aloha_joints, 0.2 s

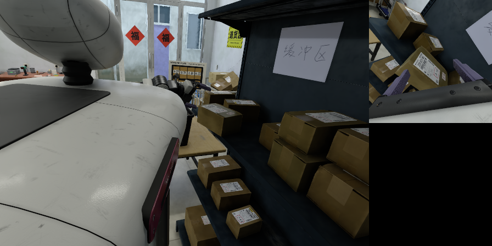R joints -57 109 65 120 90 34 -92, 726 -225 655, 56 -76 -33, -21 -51 83, 110. Torso joints 671. Base. Camera -180 -252 901, 92 10 -39, 13 -99 5
[-0.992, 1.903, 1.139, 2.091, 1.568, 0.588, -1.609, 1.00, 0.671, 0.000, 0.000, 0.000]

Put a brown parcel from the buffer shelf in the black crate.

[-1.018, 1.834, 1.183, 2.194, 1.834, 0.524, -1.944, 1.00, 0.670, 0.000, 0.000, 0.000]
